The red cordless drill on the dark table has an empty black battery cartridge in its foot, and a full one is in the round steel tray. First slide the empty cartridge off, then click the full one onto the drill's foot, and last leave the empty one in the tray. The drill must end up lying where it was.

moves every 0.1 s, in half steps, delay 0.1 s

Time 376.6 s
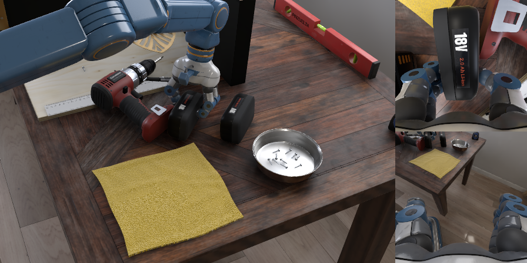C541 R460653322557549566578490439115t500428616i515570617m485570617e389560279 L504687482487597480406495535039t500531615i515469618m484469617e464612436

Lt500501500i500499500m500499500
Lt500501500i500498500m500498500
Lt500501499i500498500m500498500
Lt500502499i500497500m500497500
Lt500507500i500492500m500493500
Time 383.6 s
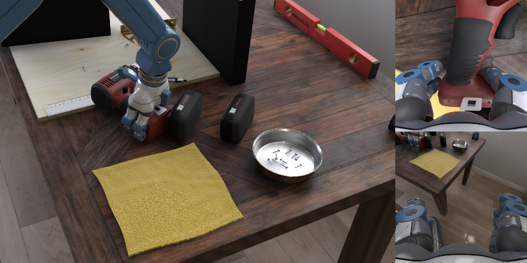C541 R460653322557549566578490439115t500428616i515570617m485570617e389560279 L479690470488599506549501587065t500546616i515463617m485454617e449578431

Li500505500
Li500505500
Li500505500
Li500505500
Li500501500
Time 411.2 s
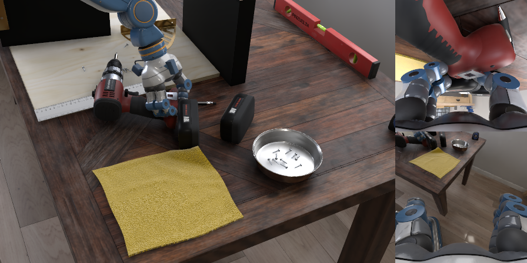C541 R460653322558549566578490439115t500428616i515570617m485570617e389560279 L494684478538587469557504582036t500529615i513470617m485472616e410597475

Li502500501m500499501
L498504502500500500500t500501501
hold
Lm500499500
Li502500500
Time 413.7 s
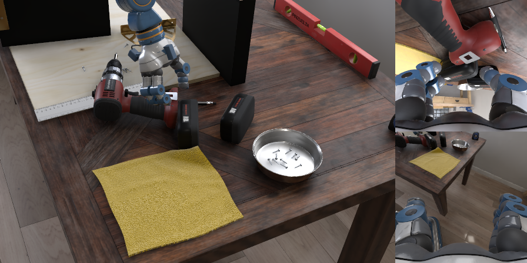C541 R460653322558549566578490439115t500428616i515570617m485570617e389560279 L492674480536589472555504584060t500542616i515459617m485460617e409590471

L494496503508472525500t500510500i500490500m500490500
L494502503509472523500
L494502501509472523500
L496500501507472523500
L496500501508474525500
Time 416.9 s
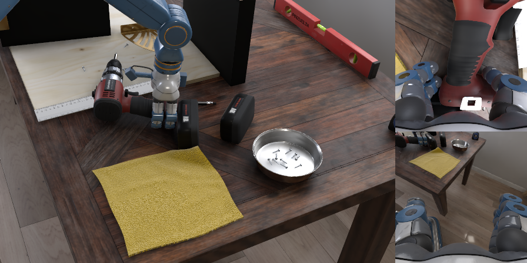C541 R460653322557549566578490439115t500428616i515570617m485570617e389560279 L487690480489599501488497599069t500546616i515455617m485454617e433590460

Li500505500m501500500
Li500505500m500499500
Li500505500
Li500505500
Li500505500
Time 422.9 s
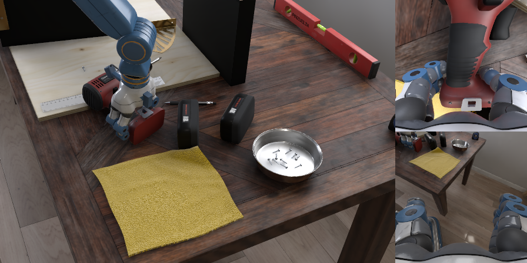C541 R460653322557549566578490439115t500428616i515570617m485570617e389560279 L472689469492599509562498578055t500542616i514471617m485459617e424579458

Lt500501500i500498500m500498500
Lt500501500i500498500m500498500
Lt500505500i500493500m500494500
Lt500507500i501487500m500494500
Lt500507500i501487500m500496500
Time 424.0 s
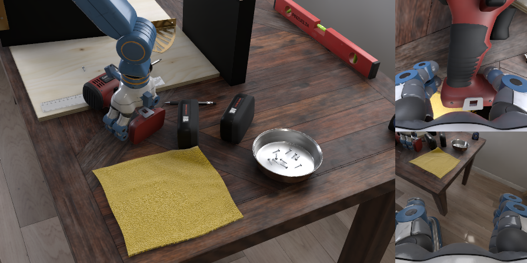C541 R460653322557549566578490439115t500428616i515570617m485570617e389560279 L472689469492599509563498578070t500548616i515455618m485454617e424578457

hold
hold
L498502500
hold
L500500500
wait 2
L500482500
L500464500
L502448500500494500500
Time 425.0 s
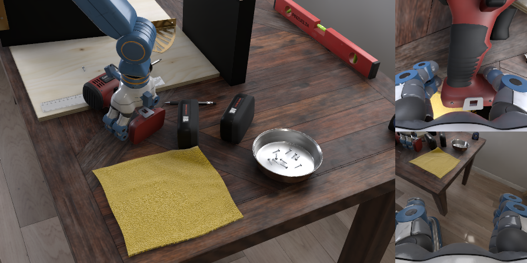C541 R460653322557549566578490439115t500428616i515570617m485570617e389560279 L472688469492599509563498578070t500548616i515455618m485454617e423578457

L504442499502488498500
L510456499503478495500
L516478498503468494500t500497500i500503500m500503500
L518492498503464492500t500495500i500505500m500505500
L516496500503464492500t500495500
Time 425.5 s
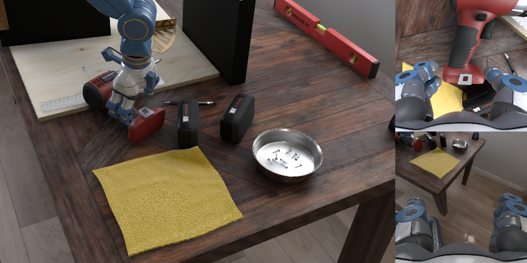C541 R460653322558549566578490439115t500428616i515570617m485570617e389560279 L474677469494599510549494587070t500547616i515455618m485454617e420571452

L516496498503464492500t500499500i500501500m500501500
L516496498503464492500t500494499i500504499m500504499
L516496498503464492500t500498500i500502500m500502500
L516496500503464492500t500496500i500504500m500503500
L516496500503466492500t500492499i500508499m500507499
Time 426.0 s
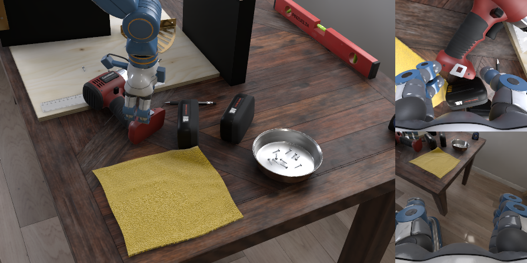C541 R460653322557549566578490439115t500428616i515570617m485570617e389560279 L478676468498599512516489598059t500541615i515460617m485459617e422571450

L516498498503466492500t500500501i500499500m500501500
L518498498505464491500i500498500
L518496498505464491500t500504501
L516496498503464494500
L516496498503464492500i500499500
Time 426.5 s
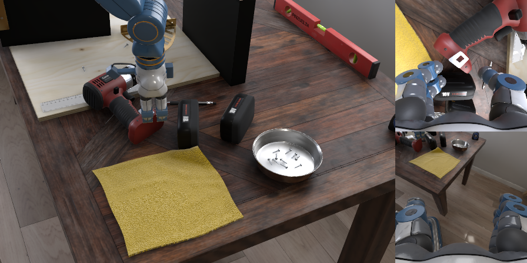C541 R460653322558549566578490439115t500428616i515570617m485570617e389560279 L483675468502599515481485597056t500540616i515461617m485462617e425571448

L516496500503464492500e506504499
L516496498503466492500
L516496498503466492500
L516496498503464492500
L516496498503464494500
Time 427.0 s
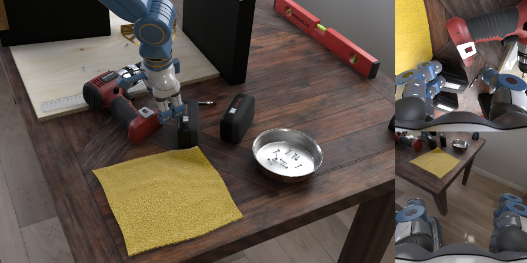C541 R460653322558549566578490439115t500428616i515570617m485570617e389560279 L488674467504598519448486584057t500541616i515461617m485461617e427571447

L516496498503464494500
L516496500505464491500
L518496499505464491500
L516496498503464492500
L516498498503466492500
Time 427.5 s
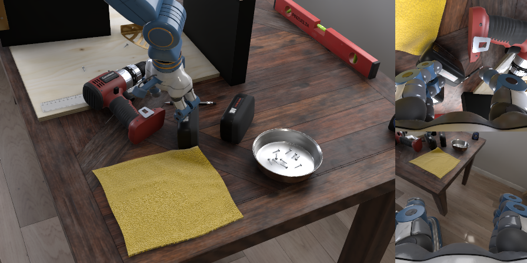C541 R460653322558549566578490439115t500428616i515570617m485570617e389560279 L492673467503597524422488561057t500541616i515461617m485461617e431572445

L516496498503466492500
L516496498503464492500
L516496498503464492500
L518496498503464492500
L516498498503464494500
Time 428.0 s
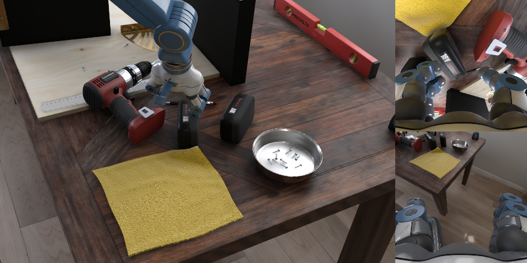C541 R460653322558549566578490439115t500428616i515570617m485570617e389560279 L497672466503596527405494531057t500541616i515461617m485461617e434573443

L516496498505466493500
L514496498503472494500
L510498501501480494500
L504500499501488496500
L502498500
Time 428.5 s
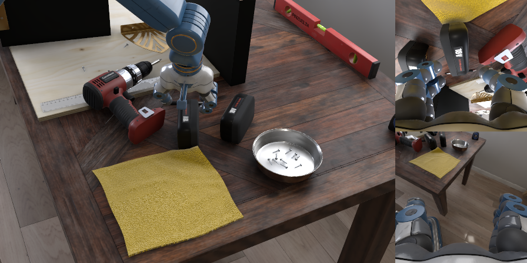C541 R460653322558549566578490439115t500428616i515570617m485570617e389560279 L501672466500595530400499502057t500541616i515461617m485461617e438575441

hold
L500500500500500500500
hold
hold
hold
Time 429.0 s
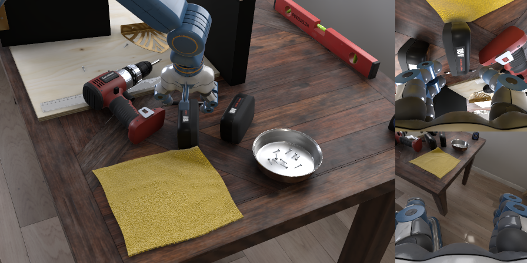C541 R460653322557549566578490439115t500428616i515570617m485570617e389560279 L501672466500595531400500500057t500541616i515461617m485461617e439575441

L503512506
L508528513e512522514
L508538517
L504542518
L502542514
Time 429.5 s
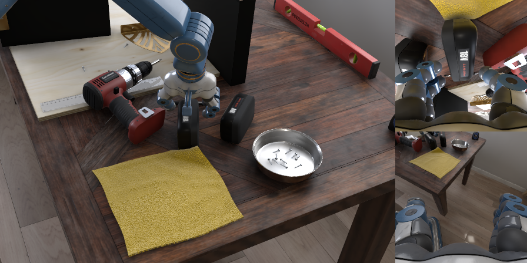C541 R460653322557549566578490439115t500428616i515570617m485570617e389560279 L503678468500595531400500500057t500541616i515461617m485461617e441579443

L502538512t500498499i500502500m500501500
L500530512t500497499m500502500
L499522508t500498500m500501500
L499512504t500497500i500502500m500502500
Lt500500501i500501500m500501500
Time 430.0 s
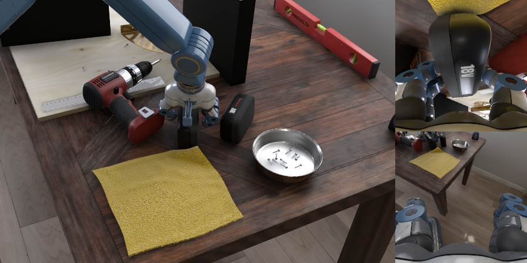C541 R460653322557549566578490439115t500428616i515570617m485570617e389560279 L503687471500595531400500500054t500539616i515462617m485462617e445584445

hold
Lt500497500i500503500m500502500
Lt500494500i500505500m500504501
Lm500504500
Lt500494500i500505500m500505500
Lt500499500i500505500m500505500
Li500501500m500505500
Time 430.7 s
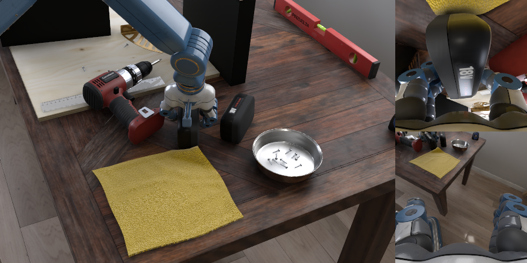C541 R460653322557549566578490439115t500428616i515570617m485570617e389560279 L503687471500595531400500500045t500534616i515467617m485466617e445585445

Lt500498499m499500500
Lt500488496i500507498m500506498
Lt500479491i500515495m500513495
Lt500475487i500520492m500519492
Lt500477488
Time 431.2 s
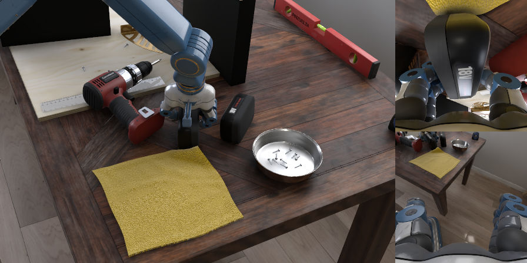C541 R460653322557549566578490439115t500428616i515570617m485570617e389560279 L503687471500595531400500500041t500531616i515468617m485468617e445585445

Li500521491m500520491
hold
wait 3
L502496500
hold
hold
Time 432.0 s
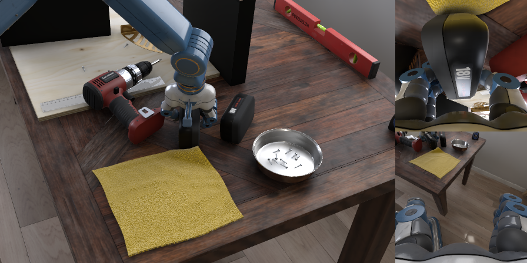C541 R460653322557549566578490439115t500428616i515570617m485570617e389560279 L503687471500595531400500500039t500530615i515468617m485468617e445585445

hold
L498488500
L498480500500504502500
L497480508501516504500
L494484517503528504500
L493488521503536506500
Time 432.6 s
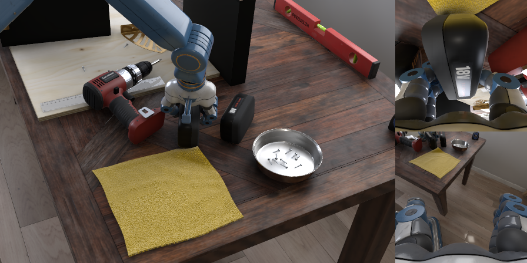C541 R460653322557549566578490439115t500428616i515570617m485570617e389560279 L503684472500595531400498506039t500530615i515468617m485468617e444584445

L493490519503536506500
L494494515501528504500
L496496513501520504500
L499496508500512502500
L500496502500506500500
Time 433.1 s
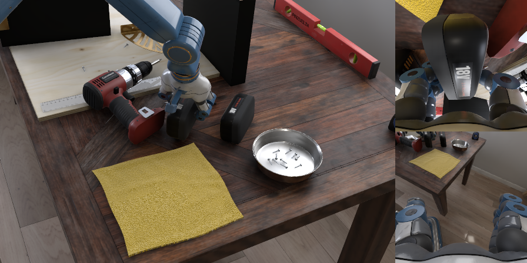C541 R460653322557549566578490439115t500428616i515570617m485570617e389560279 L501683477505595532406494533039t500530615i515468617m485468617e440582447

hold
L498496500
hold
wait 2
L494502503497500505500
L490508503493500507500
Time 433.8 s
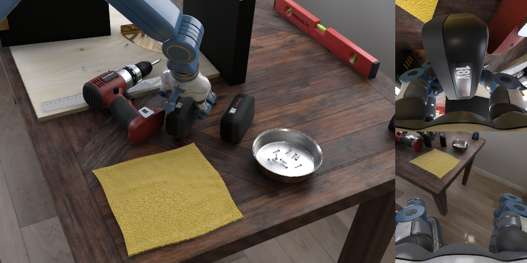C541 R460653322557549566578490439115t500428616i515570617m485570617e389560279 L502683477506594532407494536039t500530615i515468617m485468617e440582447

L489510506493498507500
L489510506493498505500
L490508503
L492506503498500502500
L496504501
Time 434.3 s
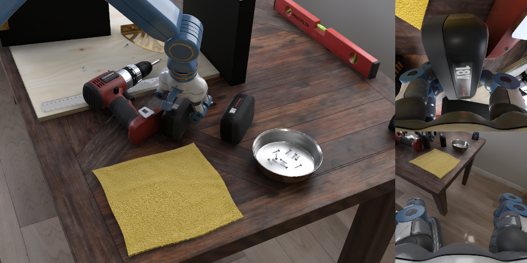C541 R460653322557549566578490439115t500428616i515570617m485570617e389560279 L499686479501596527407491535039t500530615i515468617m485468617e440585450

L496502501t500479490i499521491
hold
hold
hold
L500498498t500483493i500517494m500515494
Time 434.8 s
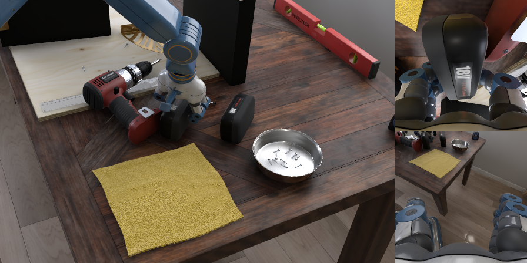C541 R460653322557549566578490439115t500428616i515570617m485570617e389560279 L498687479500596527407490535040t500530615i515468617m485468617e440585450

Lt500494498i500506498m500506498
Lt500501500i500499500m500499500
Lt500501500i500499500m500499500
L500500500t500501500i500498500m500498500
Lt500502500i500498500m500498500
Lt500506500i500495500m500494500
Lt500508500i500494500m500494500
Lt500507500i500496500m500496500
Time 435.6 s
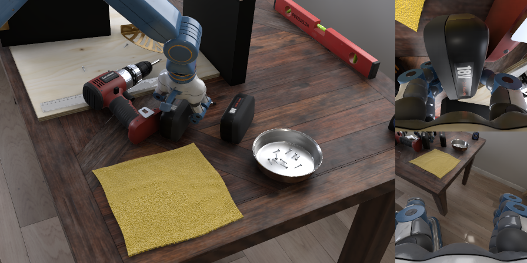C541 R460653322557549566578490439115t500428616i515570617m485570617e389560279 L498687479500596527407490535047t500534616i515465618m485465617e440585450

Lt500505500
Lt500502500
hold
hold
Lt500499500
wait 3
L499482496
L499462490
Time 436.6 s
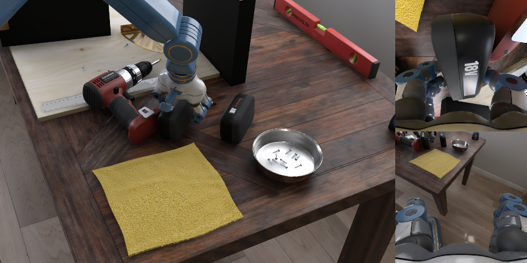C541 R460653322557549566578490439115t500428616i515570617m485570617e389560279 L498687479500596527407490535057t500540616i515461618m485461617e440585450

L498444484
L498438482500504500500t500503500i500497500m500497500
L494448483499514504500t500508500i500492500m500492500
L486466486497526506500t500512500i500489500m500489500
L483484492495534509500t500510500m500490500
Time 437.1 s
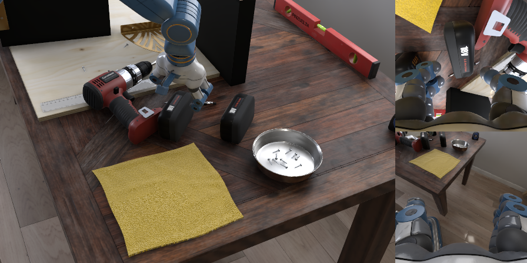C541 R460653322557549566578490439115t500428616i515570617m485570617e389560279 L497673475501596526410489542064t500544616i515457618m485458617e435577447

L483496494493536509500e479494511
L483500494495536509500e482496513
L481500497495538507500
L481500497495538507500
L483500494495536509500
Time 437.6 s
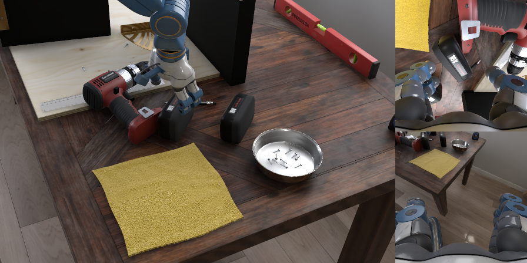C541 R460653322557549566578490439115t500428616i515570617m485570617e390560279 L492672473502598521431486571079t500552616i515450618m485450617e430574449

L483500494493536509500
L483500494493536509500
L481500495495536509500
L481502495495536507500
L483502496495536507500
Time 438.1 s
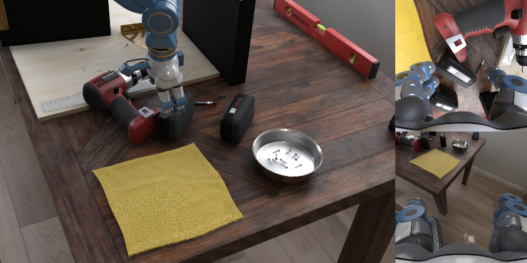C541 R460653322557549566578490439115t500428616i515570617m485570617e390560279 L488672471500599516461485591080t500552616i515450618m485450617e427573450

L483500496495538509500
L481500495495538509500
L483500494493536509500
L483500496495536509500
L483500494495536507500
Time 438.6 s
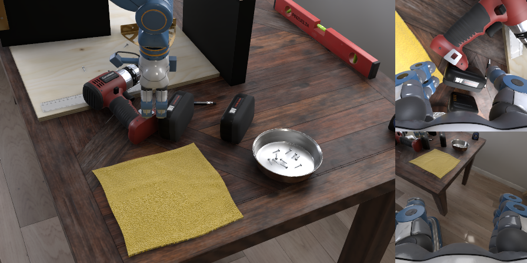C541 R460653322557549566578490439115t500428616i515570617m485570617e390560279 L483672470497599511497489599080t500552616i515450618m485450617e424572451

L481500495495536507500
L481500495495536509500
L483500496495536509500
L483502496495536509500
L483500494493536509500
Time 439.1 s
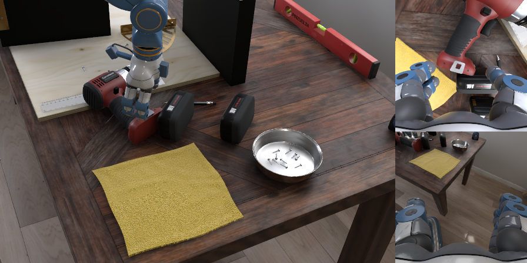C541 R460653322557549566578490439115t500428616i515570617m485570617e390560279 L478672469493599508532495595080t500552616i515450618m485450617e422572452

L483500494493536507500
L485500496497530506500
L490500497499520504500e493504507
L494500497498512502500e495504507
L496500501498506502500
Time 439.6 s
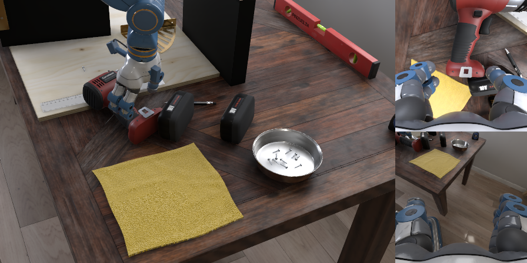C541 R460653322557549566578490439115t500428616i515570617m485570617e389560279 L475673467489599507556501583080t500552616i515450618m485450617e420572453

hold
hold
L500500500
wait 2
L498516500
L496532501502500498500
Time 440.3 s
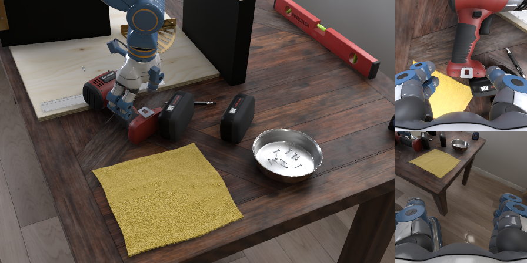C541 R460653322557549566578490439115t500428616i515570617m485570617e389560279 L475673468489599506557501582080t500552616i515450618m485450617e420572453

L496544501
L494546501
L494544503
L496540503t500497500i500502500m500503500
L496532503i500501500m500502500
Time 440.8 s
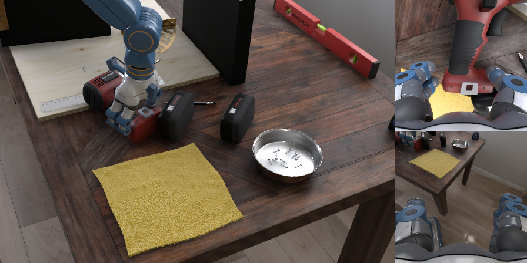C541 R460653322557549566578490439115t500428616i515570617m485570617e389560279 L473685468489599507557500582080t500552616i515450618m485450617e423577457

L496524503t500490500i500507500m500507500
L498514500t500497500i500503500m500503500
Lt500493500i500506500m500506500
Lt500502500i500500499m500499500
Lt500497500i500502500m500499500
Lt500501500i500505500
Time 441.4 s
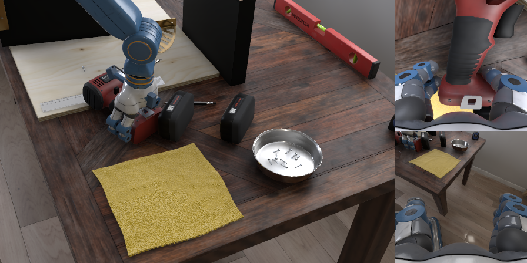C541 R460653322558549566578490439115t500428616i515570617m485570617e389560279 L473689468489599507557500582069t500546616i515455617m485454617e425580458

hold
Li500505500
Li500505500
Li500505500
Li500505500
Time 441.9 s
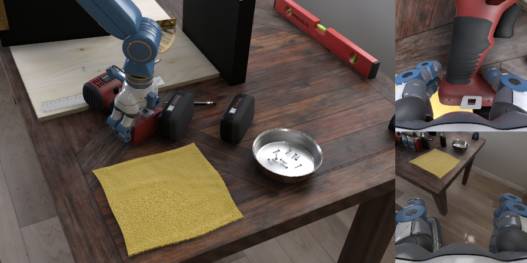C541 R460653322557549566578490439115t500428616i515570617m485570617e389560279 L473689468489599507557500582067t500546616i515460618m485453617e425580458

Li500505500
Li500505500
Li500506500
Li500506500
Li500506500
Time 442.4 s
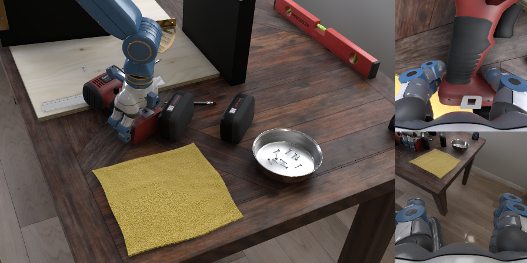C541 R460653322557549566578490439115t500428616i515570617m485570617e389560279 L473689468489599507557500582063t500546616i515467618m485453617e425580458

Li500506500
Lt500495500i500504499m500504500
Lt500485498i500511496m500512499
Lt500476494i500517492m500520497
Lt500475492i500519491m500520496
Lt500474491i500521490m500522495
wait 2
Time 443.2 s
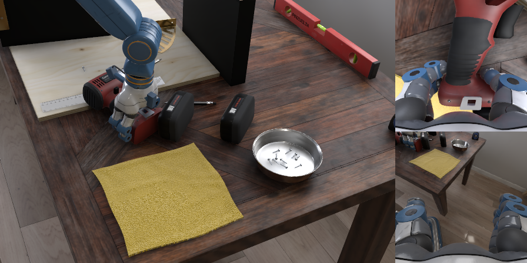C541 R460653322557549566578490439115t500428616i515570617m485570617e389560279 L473690468489599507557501582056t500542616i515471617m485456617e425580459

Li500521490
hold
L500496498
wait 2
L502494502499498496500
L505490505499496492500
L507490507501492490500
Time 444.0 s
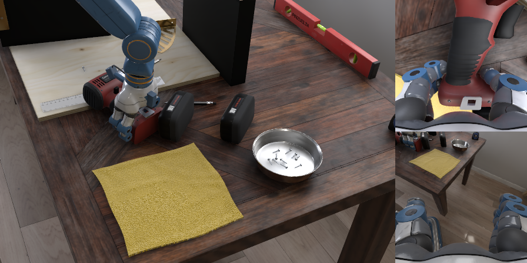C541 R460653322557549566578490439115t500428616i515570617m485570617e389560279 L473689469491599506557500582056t500542616i515471617m485456617e424580459

L509492509501488492500
L514494510499486496500
L516494512500484498500
L518496512502484500500
L516498510502484500500
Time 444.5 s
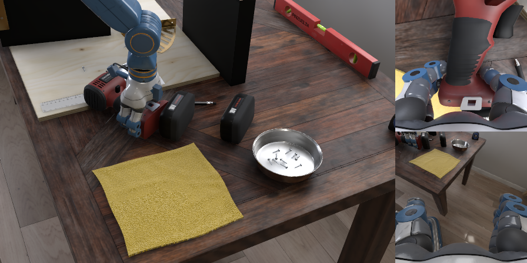C541 R460653322557549566578490439115t500428616i515570617m485570617e389560279 L477688471495600505546498589056t500542616i515471617m484456617e423580459

L513498508502486500500
L511498507502490500500
L506496503
hold
hold
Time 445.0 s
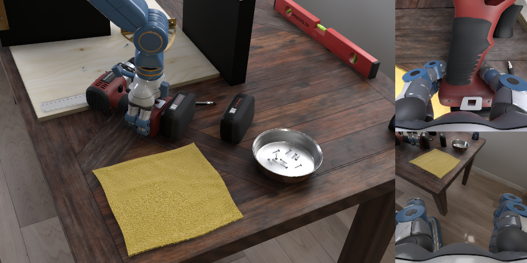C541 R460653322557549566578490439115t500428616i515570617m485570617e389560279 L479688473494600505537498593056t500542616i515471617m484456617e426582459

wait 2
L502496502500498500500
L504496501
L506496503502496500500
L506496503502494500500
L505498503
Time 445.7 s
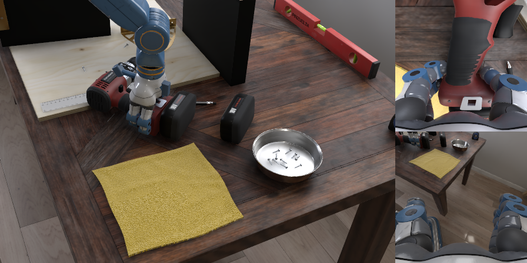C541 R460653322557549566578490439115t500428616i515570617m485570617e389560279 L480688474494600504535498594056t500542616i515471617m484456617e426583460

L505498503502496500500
L505498503502496500500
L505496503500496500500
L505496503500496500500
L505498503502496500500
